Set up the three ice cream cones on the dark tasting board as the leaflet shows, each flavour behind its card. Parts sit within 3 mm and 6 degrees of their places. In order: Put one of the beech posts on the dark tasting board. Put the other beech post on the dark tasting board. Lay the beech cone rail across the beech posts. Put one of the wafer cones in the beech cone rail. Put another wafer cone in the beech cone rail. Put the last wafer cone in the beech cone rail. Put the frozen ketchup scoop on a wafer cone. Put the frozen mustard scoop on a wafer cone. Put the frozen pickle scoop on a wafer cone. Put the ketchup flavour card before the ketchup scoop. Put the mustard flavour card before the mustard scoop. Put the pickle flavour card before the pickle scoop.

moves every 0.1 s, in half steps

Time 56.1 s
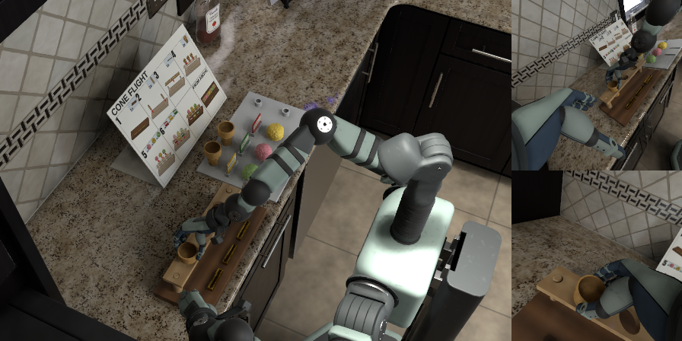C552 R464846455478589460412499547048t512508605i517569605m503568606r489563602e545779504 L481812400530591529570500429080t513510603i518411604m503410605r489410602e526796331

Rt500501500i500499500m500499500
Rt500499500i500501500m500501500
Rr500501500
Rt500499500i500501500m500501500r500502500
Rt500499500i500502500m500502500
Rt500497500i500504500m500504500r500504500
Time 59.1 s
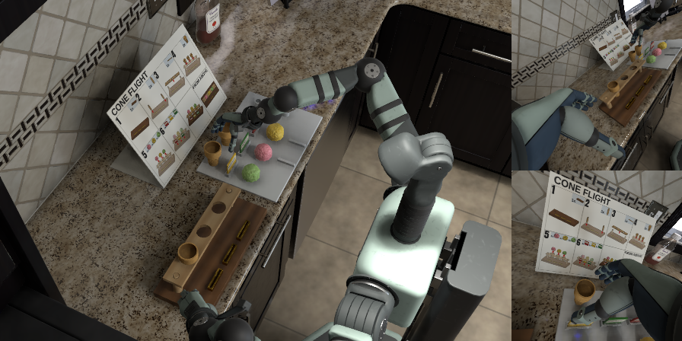C552 R484838546463590476444499583073t512497605i518582605m503582606r489582602e581778547 L481812400530591529570500429080t513510603i518411604m503410605r489410602e526796331

R526508601500520500500e521522521
R526512592500516500500
R524520586500510500500
R522526578500506500500
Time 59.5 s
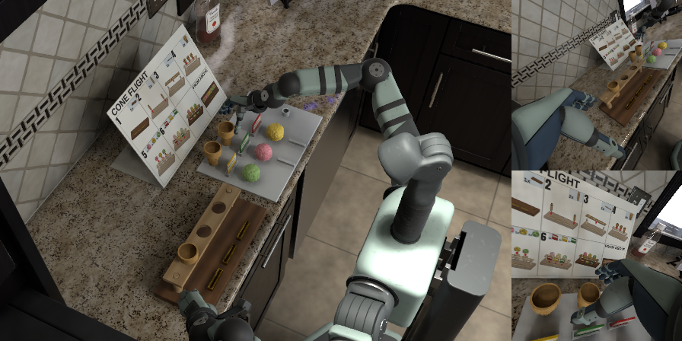C552 R489841566461590479453500588074t512496605i518583605m503582606r489582602e586782552 L481812400530591529570500429080t513510603i518411604m503410605r489410602e526796331

R518528561
R513522540502502500500
R507512519502502500500
R503504505500502500500
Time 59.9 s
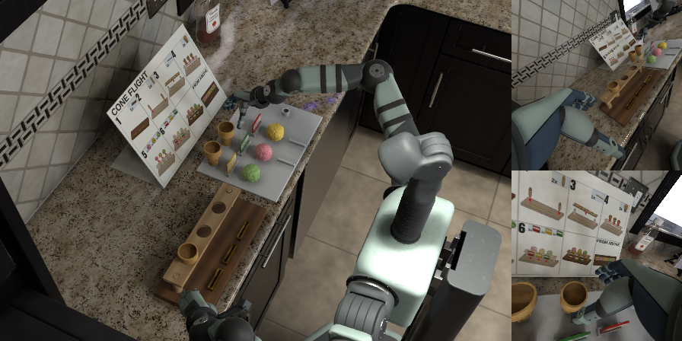C552 R490845573461590480454499589074t512496605i518583605m503582606r489582602e588785554 L481812400530591529570500429080t513510603i518411604m503410605r489410602e526796331

hold
R502498498
hold
hold
hold
R502498498
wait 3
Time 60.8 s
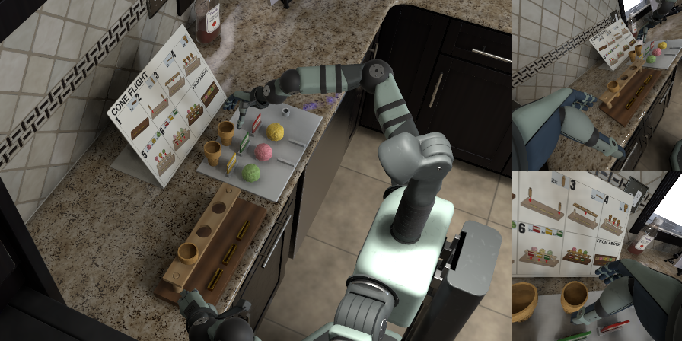C552 R490845573461590480454500589074t512496605i518583605m503582606r489582602e587785554 L481812400530591529570500429080t513510603i518411604m503410605r489410602e526796331

R498506498r500499500
R495514495t500504501i500498501m500499500r500497500
R491524495t500501500i500499500r501500500
R489530494t500503500i500496500m500496500r500497500
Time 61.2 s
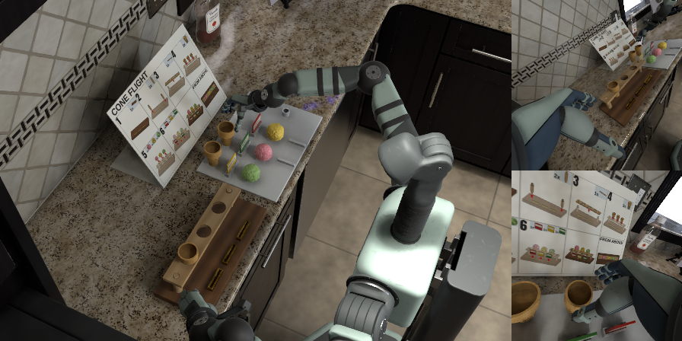C552 R488849572461590480454500589071t512498605i518581606m503581606r490581603e586786554 L481812400529591529570500429080t513510603i518411604m503410605r489410602e526796331

R489534492
R489530492t500503500i500497500m500497500r500497500
R491526495t500499500i500501500m500500499
R493520495t500503500i500499500m500499499
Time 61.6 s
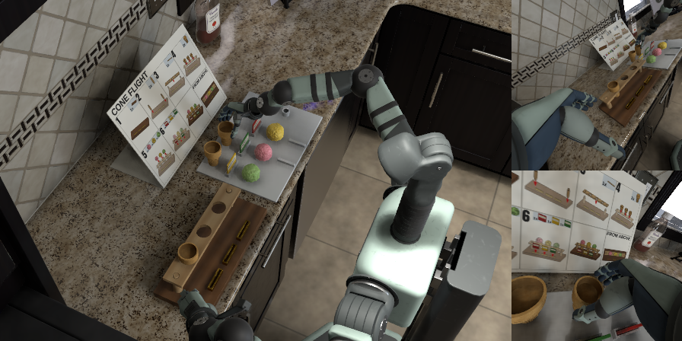C552 R486855570461590480454500589067t512499605i518579606m503578605r489578602e582789553 L481812400530591529570500429080t513510603i518411604m503410605r489410602e526796331

R497512495t500499500i500500499m500499500
Ri500501500
Rt500502500i500499500m500498500
R504498501t500499499i500498500
Rt500502500i500494500m500496500r500496500
Rt500505500i500492500m500495500r500493500
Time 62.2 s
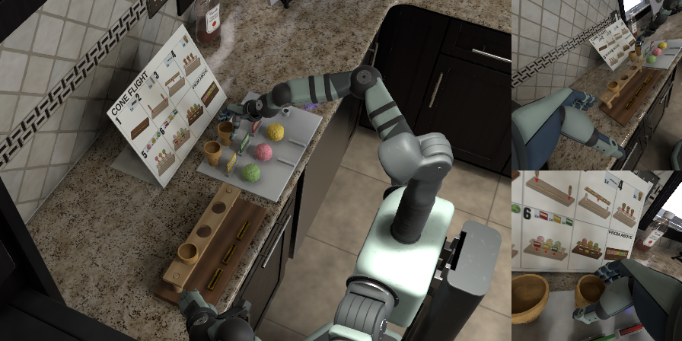C552 R485856570461590480454500589063t512500605i518576605m503575605r489577602e581790553 L481812400529591529570500429080t513510603i518411604m503410605r489410602e526797331

Rt500509500i500495500m500495500r500491500
Rt500510500i500496500m500495500r500496500
Rt500503500i500496500m500496500r500496500
Rt500503500m500497500
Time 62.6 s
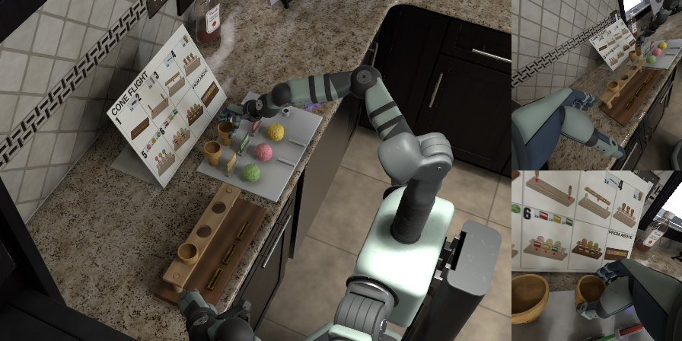C552 R485856570461590480454500589048t512508605i517569605m503569605r490569603e581790553 L481812400530591529570500429080t513510603i518411604m503410605r489410602e526796331

Rt500502500i500499500m500499500r500495500
R502496500t500504500
R502486500i500499500
R502470498t500504500i500498500m500499500r500498500
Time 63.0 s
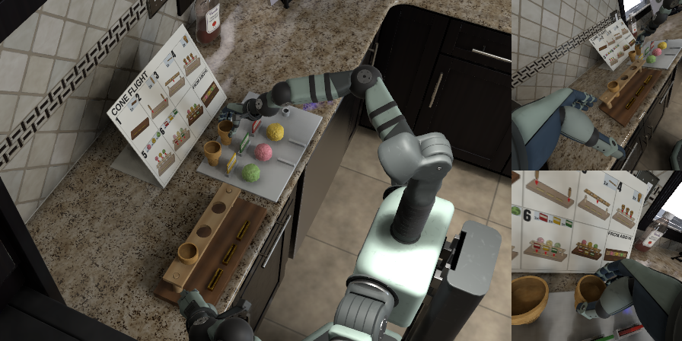C552 R485855570461590480454500589048t512509605i518569605m503569605r490565603e581789553 L481812400530591529570500429080t513510603i518411604m503410605r489410602e526796331

R503448492
R500428486
R499412476500498500500m500498500e504466486
R497406463500496500500
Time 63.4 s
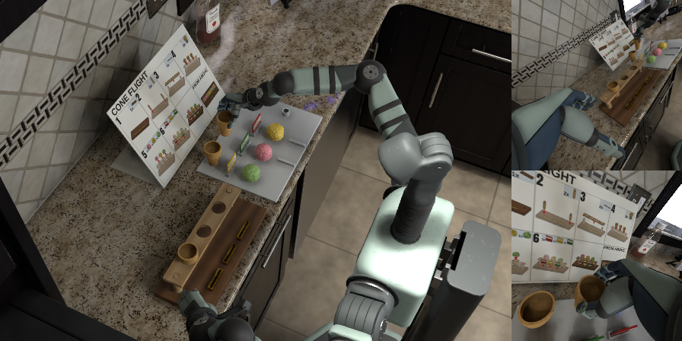C552 R485839566460590480454500589047t512509605i518569605m503569605r490564603e582783551 L481812400530591529570500429080t513510603i518411604m503410605r489410602e526796331

R492418438500492500500
R489438416500488500500
R487458401500484500500
R488474397500480500500
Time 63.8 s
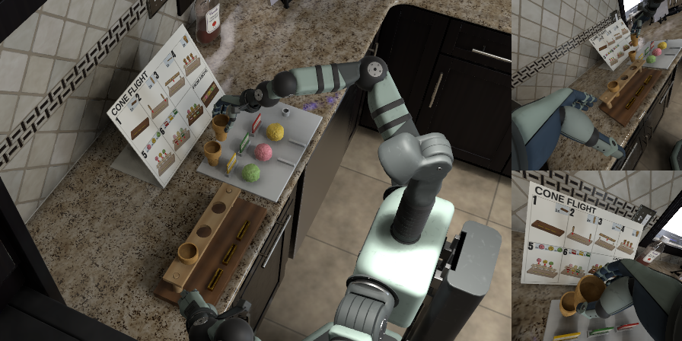C552 R482827548462590476446499584047t512509605i518569605m503569605r490564603e581775546 L481812400530591529570500429080t513510603i518411604m503410605r489410602e526796331

R486484395500480500500
R486488395500480500500
R486488393500482500500e469488474
R486488393500482500500
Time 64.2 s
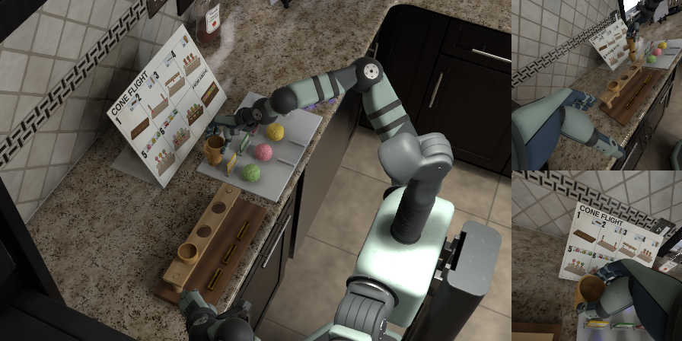C552 R479825526466590472434499576047t512509605i518569605m503569605r490564603e577771541 L481812400530591529570500429080t513510603i518411604m503410605r489410602e526796331

R486488395500482500500
R486488393498482502500
R486488393498482502500
R488490395500480500500
